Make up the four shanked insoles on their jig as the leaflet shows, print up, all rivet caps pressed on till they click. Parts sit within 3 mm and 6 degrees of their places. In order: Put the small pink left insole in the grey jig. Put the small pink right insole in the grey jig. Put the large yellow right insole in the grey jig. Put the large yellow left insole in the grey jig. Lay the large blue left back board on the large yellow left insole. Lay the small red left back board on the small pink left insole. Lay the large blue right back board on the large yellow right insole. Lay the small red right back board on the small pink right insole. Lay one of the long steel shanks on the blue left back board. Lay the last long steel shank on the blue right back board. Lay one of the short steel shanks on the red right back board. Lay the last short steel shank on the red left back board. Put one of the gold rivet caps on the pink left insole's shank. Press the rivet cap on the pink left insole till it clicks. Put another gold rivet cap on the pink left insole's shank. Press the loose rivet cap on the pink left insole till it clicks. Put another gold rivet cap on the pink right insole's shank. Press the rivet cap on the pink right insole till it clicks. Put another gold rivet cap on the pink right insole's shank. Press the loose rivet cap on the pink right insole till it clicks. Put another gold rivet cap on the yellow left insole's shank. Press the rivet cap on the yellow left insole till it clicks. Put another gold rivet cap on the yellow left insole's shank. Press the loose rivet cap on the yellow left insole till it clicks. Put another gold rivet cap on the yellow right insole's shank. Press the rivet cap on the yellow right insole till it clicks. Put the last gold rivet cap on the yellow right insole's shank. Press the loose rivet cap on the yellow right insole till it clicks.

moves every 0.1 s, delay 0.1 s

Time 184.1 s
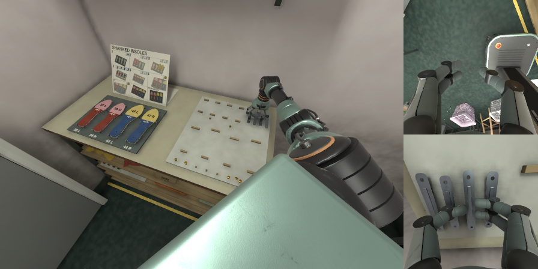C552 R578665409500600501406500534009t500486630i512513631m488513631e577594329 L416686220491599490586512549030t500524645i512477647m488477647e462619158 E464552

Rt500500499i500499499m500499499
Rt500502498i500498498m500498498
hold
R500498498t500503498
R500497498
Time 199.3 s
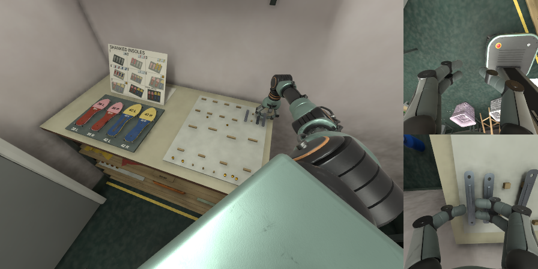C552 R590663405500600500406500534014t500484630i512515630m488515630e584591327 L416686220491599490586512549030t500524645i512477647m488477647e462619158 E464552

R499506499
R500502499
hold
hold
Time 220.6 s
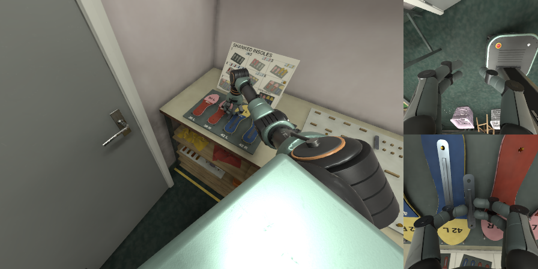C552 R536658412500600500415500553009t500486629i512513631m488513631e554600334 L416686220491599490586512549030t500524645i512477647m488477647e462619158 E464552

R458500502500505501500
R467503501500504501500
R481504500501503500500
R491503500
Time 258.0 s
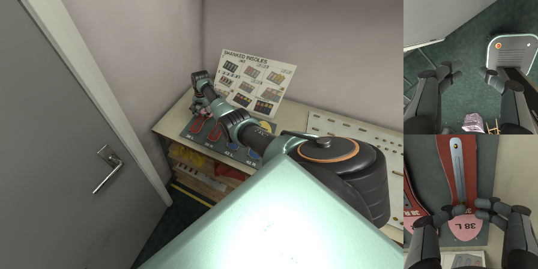C552 R497658408500600500411500546013t500484631i512514630m488514631e527597335 L417686220491599490586512549030t500524645i512477647m488477647e462619158 E464552

hold
hold
Rt500500499
B499500500
B493498496
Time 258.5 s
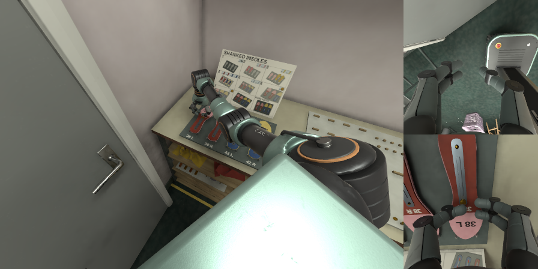C552 R497658409500600500411500547012t500485630i512514630m488514631e527597335 L417686220491599490586512549030t500524645i512477647m488477647e463619158 E464552

B483496489
R502498497 B469493480
B457490472
B448488467
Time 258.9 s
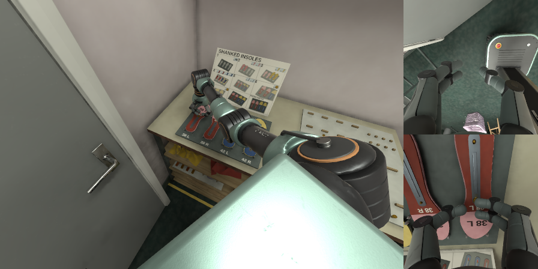C552 R498658407500600500411501546012t500485629i512514631m488514631e533598331 L418686219492599490586512549030t500524645i512477647m488477647e466619155 E464552

B441487463
B437487460
B436487458
B439487460
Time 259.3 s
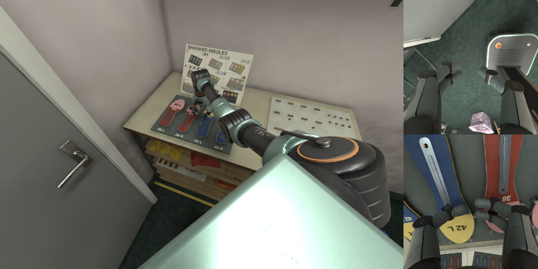C552 R497658408500600500411500547013t500485629i512514631m488514631e531597332 L416685220491599490586512549030t500524645i512477647m488477647e464619156 E464552

B442487463
B451489468
B459491473
B470493480
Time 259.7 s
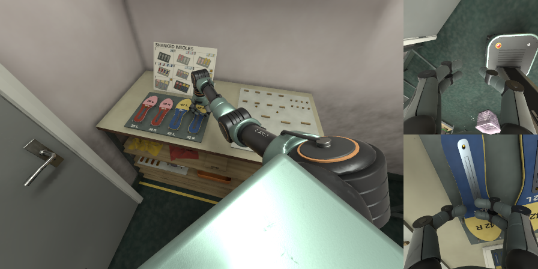C552 R496657409499600500411499547013t500485629i512514630m488514631e528597334 L416685221491599491586512549030t500524645i512477647m488477647e462619158 E464552

B483496489
hold
hold
hold
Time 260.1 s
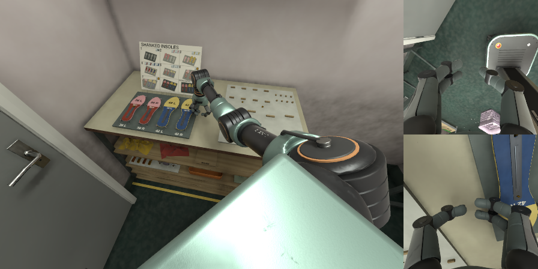C552 R496657409499600500411499546013t500485629i512514630m488514631e526597336 L416685221491599491586512549030t500524645i512477647m488477647e461619159 E464552

hold
hold
hold
hold
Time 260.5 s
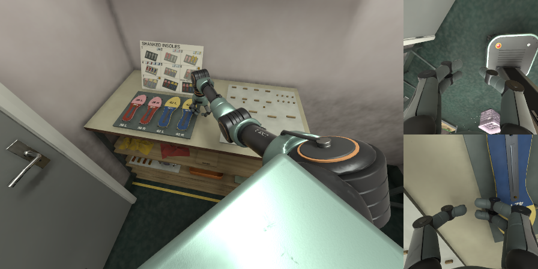C552 R497657408500600500411500546013t500485629i512514630m488514631e527597334 L417686220491599490586512549030t500524645i512477647m488477647e463619158 E464552

hold
hold
hold
R507498494500498500500t500499500i500501500m500501500
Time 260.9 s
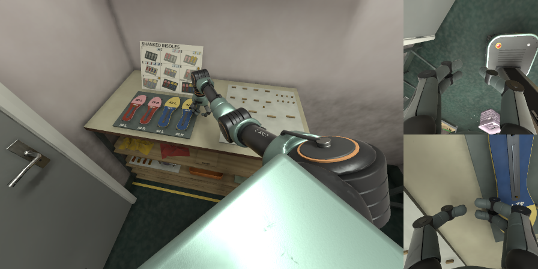C552 R497658408500600500411500547013t500485629i512514630m488514631e527597334 L417686220492599490586512549030t500524645i512477647m488477647e463619158 E464552

R516498487500495500500
R527499478500491500500m500501500
R536498471500487500500
R542498467500485500500
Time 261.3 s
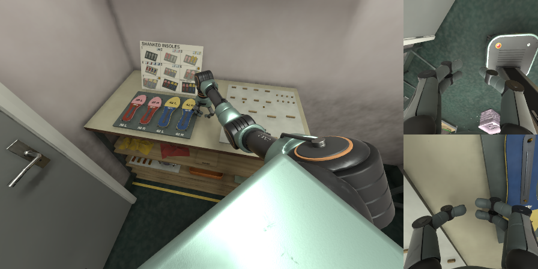C552 R505657402500600500407500538014t500484629i512515631m488515631e539608328 L417686220492599490586512549030t500524645i512477647m488477647e463619158 E464552

R545498465500484500500
R546499464499484500500
R545498464499484500500
R546498463499483500500
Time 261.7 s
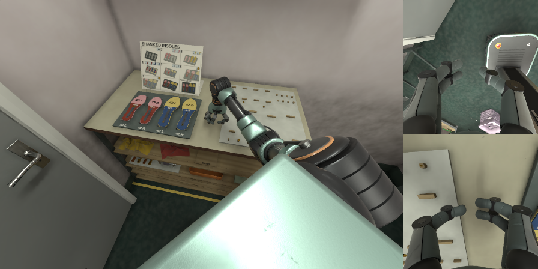C552 R523657388500600501401500516014t500484629i512515631m488515631e566612318 L416686220492599490586512549030t500524645i512477647m488477647e462619158 E464552

R544498465499484500500
R541499467499485500500
R535500471499487500500
R525501479499491501500
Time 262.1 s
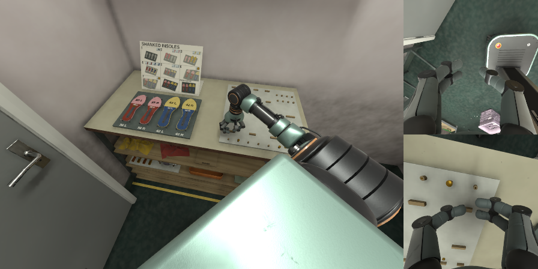C552 R540657374501600501400501492014t500484629i512515631m488515631e594598312 L416686220491599490586512549030t500524645i512477647m488477647e462619158 E464552

R514501488499495501500
R505500495
R501500499
R500499500500500500500
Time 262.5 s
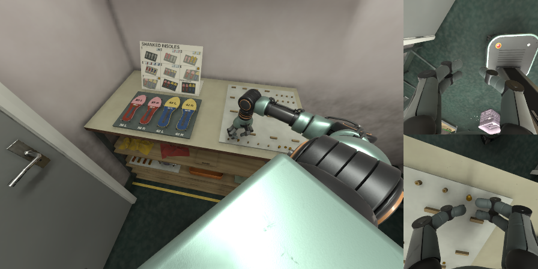C552 R546658369500600500401500486014t500484629i512515631m488515631e600590312 L416686220491599490586512549030t500524645i512477647m488477647e462619158 E464552

R500499499
hold
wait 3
R501503499
R501507499
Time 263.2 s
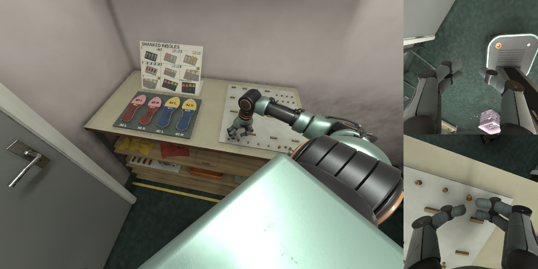C552 R546658369500600500401500486014t500484629i512515631m488515631e600590312 L416686220491599490586512549030t500524645i512477647m488477647e462619158 E464552

R501512499
R501513499
R501511498
R500506499
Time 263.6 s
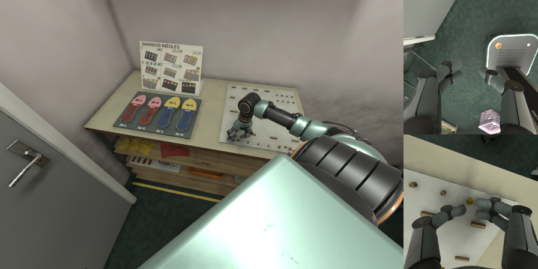C552 R546663369500600500401500486014t500484629i512515631m488515631e599595310 L416686220491599490586512549030t500524645i512477647m488477647e462619158 E464552

R500503499
hold
R500500499
Rt500504500i500496500m500496500
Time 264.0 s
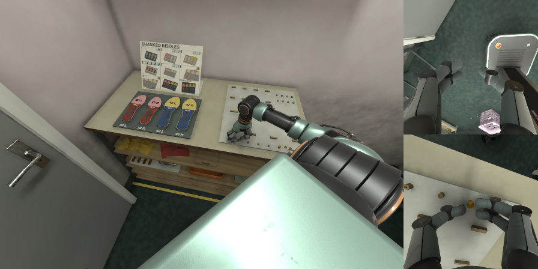C552 R547665369500600500401500486014t500484629i512515631m488515631e598596309 L416686220491599490586512549030t500524645i512477647m488477647e462619158 E464552

Rt500505500i500495500m500495500
Rt500505500i500495500m500495500
Rt500504500i500495500m500495500
Rt500499500i500499500m500495500
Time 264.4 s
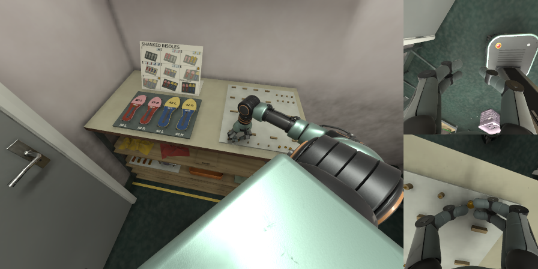C552 R547665369500600500401500486005t500488630i512511631m488510631e598596309 L416686220491599490586512549030t500524645i512477647m488477647e462619158 E464552

Rt500498500m500495500
Rt500501499i500498499m500499499
Rt500503499i500497499m500500499
hold
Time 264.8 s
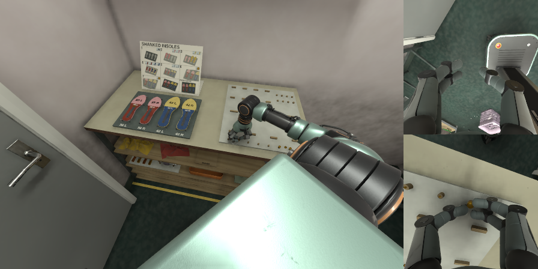C552 R546665369500600500401500486004t500488629i512511631m488506630e598596309 L416686220491599490586512549030t500524645i512477647m488477647e462619158 E464552

R500497499
R500495499i500497498
R500491499
R500487499
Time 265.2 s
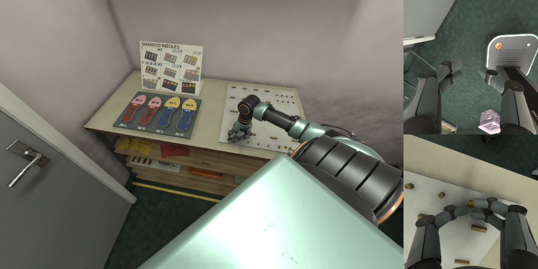C552 R547664369500600500401500486003t500488630i512511631m488507630e599594310 L416686220491599490586512549030t500524645i512477647m488477647e462619158 E464552

R500486499
R499487499
R499492499
hold
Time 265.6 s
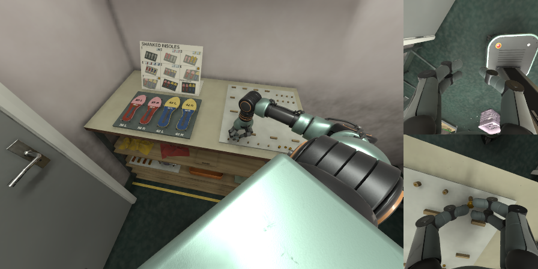C552 R546659369500600500401500486003t500488630i512511631m488507630e601589312 L416686220491599490586512549030t500524645i512477647m488477647e462619158 E464552

hold
hold
B506503505
B516507515
B527512525
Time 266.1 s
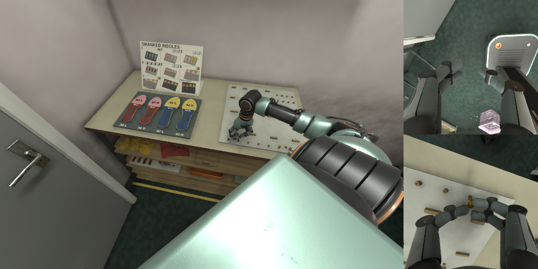C552 R546658369499600500401499486003t500488630i512511631m488507630e597589314 L415685221491599491586512549030t500524645i512477647m488477647e460619159 E464552

B538518535
B547523543
B553526549
B557528553
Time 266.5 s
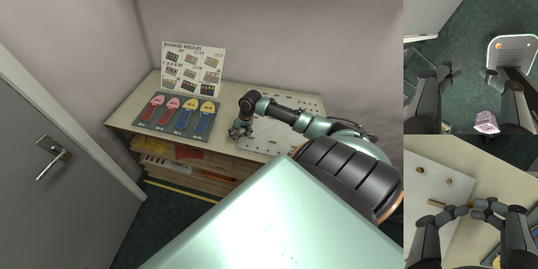C552 R546658369500600500401500486003t500488630i512511631m488507630e596590315 L416686220491599490586512549030t500524645i512477647m488477647e459619159 E464552

B560529556
B560530557
B556528553
R500498498 B552526549
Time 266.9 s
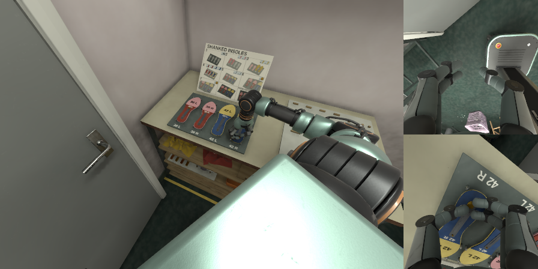C552 R546659369500600500401500486003t500488630i512511631m488507630e596590315 L416686220492599490586512549030t500524645i512477647m488477647e460619158 E464552

B545522543
B537518536
B527512525
B516507515
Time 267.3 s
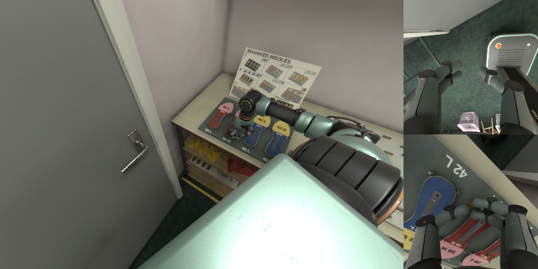C552 R547658368500600500401500486003t500488630i512511631m488507630e601589313 L417686220492599490586512549030t500524645i512477647m488477647e463619158 E464552

hold
hold
hold
hold
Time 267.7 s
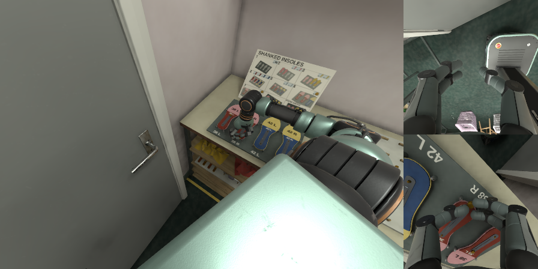C552 R547658369500600500401500486003t500488630i512511631m488507630e601589312 L417685220491599491586512549030t500524645i512477647m488477647e462619158 E464552

hold
hold
hold
hold
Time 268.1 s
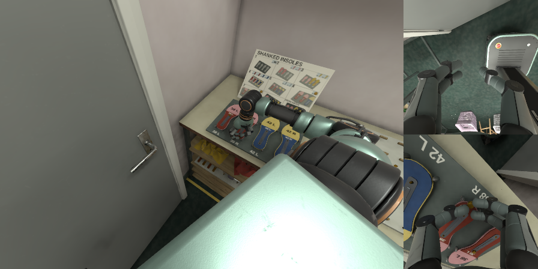C552 R547658369500600500401500486003t500488630i512511631m488507630e601589312 L416686220492599490586512549030t500524645i512477647m488477647e462619158 E464552

hold
R496499505500503500500
R490499513500506500500
R483499523500510500500
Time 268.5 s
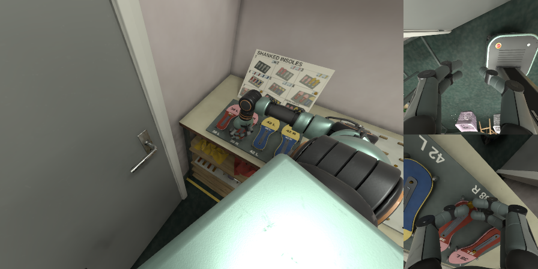C552 R545658371500600500401500489003t500488630i512511631m488507630e597595312 L416686221491599490586512549030t500524645i512477647m488477647e462619159 E464552

R477499532501514500500
R472499537501517499500
R471499537500518499500
R473500533500516500500
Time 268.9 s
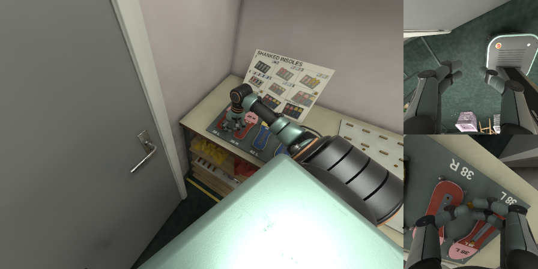C552 R536658384500600500400500509003t500488630i512511631m488507630e574609318 L416686220491599490586512549030t500524645i512477647m488477647e462619158 E464552

R479502527501513500500
R488504517501509499500
R495503507
R498502502
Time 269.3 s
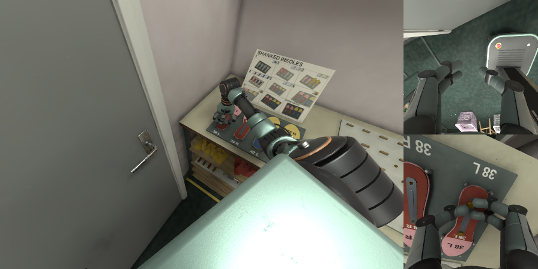C552 R528660394500600499403500526003t500488630i512511631m488507630e561610323 L417686220492599490586512549030t500524645i512477647m488477647e463619158 E464552

R499500500501501500500
R500499499
hold
hold
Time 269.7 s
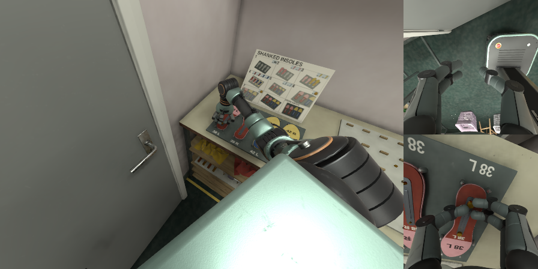C552 R528660395500600500404500527003t500488630i512511631m488507630e561610323 L416686220491599490586512549030t500524645i512477647m488477647e462619158 E464552

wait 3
R500499499
R500501498
R499502498
R499503498
R500502499
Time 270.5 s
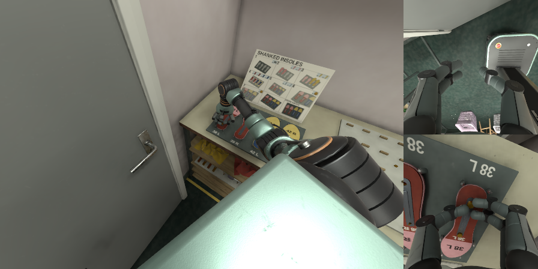C552 R528661395500600500404500527003t500488630i512511631m488507630e561611323 L416686220491599490586512549030t500524645i512477647m488477647e462619158 E464552

hold
hold
hold
Rt500501500i500498499
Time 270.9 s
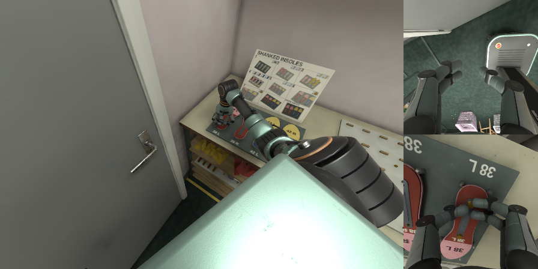C552 R528662395500600500404500527003t500488630i512511631m488507630e561611323 L416686220491599490586512549030t500524645i512477647m488477647e462619158 E464552

Rt500501500i500499500
Rt500498500i500502500m500502500
Rt500497500i500503500m500503500
Rt500496500i500504500m500504500
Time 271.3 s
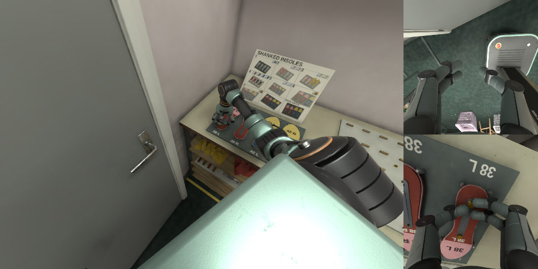C552 R528662395500600500404500527006t500487630i512512631m488508630e561611323 L416686220491599490586512549030t500524645i512477647m488477647e462619158 E464552

Ri500502500m500505501
hold
Rm500503500
R500496499m500502500
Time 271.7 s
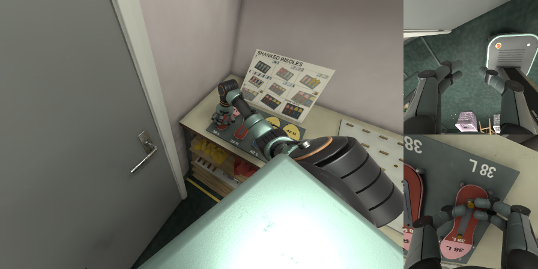C552 R528662395500600500404500527012t500484630i512514631m488513631e561611323 L416686220491599490586512549030t500524645i512477647m488477647e462619158 E464552

R500492499
R496491499i500500499
R488494499t500501500
R487498499
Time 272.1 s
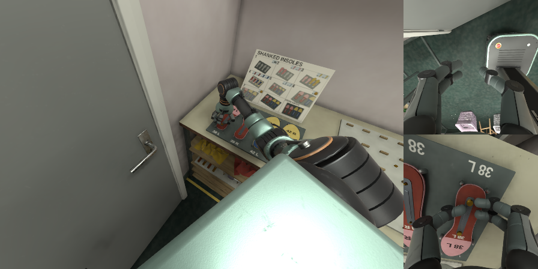C552 R525660395500600500404500527012t500484630i512514631m488514631e559611323 L416686220491599490586512549030t500524645i512477647m488477647e462619158 E464552

R493501499
R498503499
R500504499
R501505499
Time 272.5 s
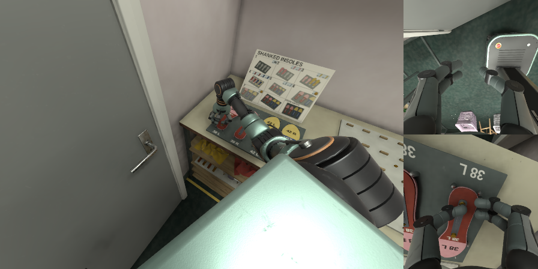C552 R524661395500600500404500527011t500485630i512514630m488514631e557611323 L416686220491599490586512549030t500524645i512477647m488477647e462619158 E464552

R501506499
R501507499t500499501
R501507499
R500504499t500497502
